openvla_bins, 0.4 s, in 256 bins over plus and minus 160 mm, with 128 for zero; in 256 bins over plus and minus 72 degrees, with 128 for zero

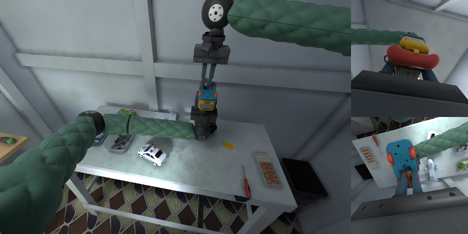R 116 -134 530, -1 77 64, -99 -11 12, 13. L 123 -86 562, 0 -77 -64, -99 -10 12, 57. Base. Head 9 39. Camera 689, 0 -77 -64

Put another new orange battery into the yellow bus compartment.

128 131 130 128 128 128 25 128 128 128 128 128 128 110 128 128 128 128 128
